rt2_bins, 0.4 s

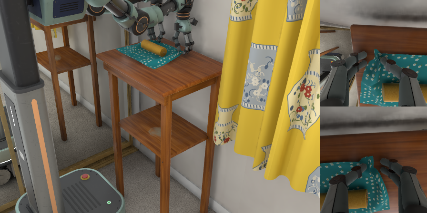R 616 -94 926, 0 -3 -100, 0 -100 3, 31, tips 0 -25 145, 12 23 146, -12 24 147. L 614 102 926, 0 2 -100, 0 -100 -2, 31, tips 0 25 145, 12 -24 147, -12 -23 147. Base. Camera -479 -1265 1569, 55 66 -51, 78 -63 1

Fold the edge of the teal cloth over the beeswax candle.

0 128 127 126 128 128 128 193 128 128 128 128 128 128 128 127 128 128 128 126 128 128 128 194 128 128 128 128 128 128 128 128 128 128 128 128
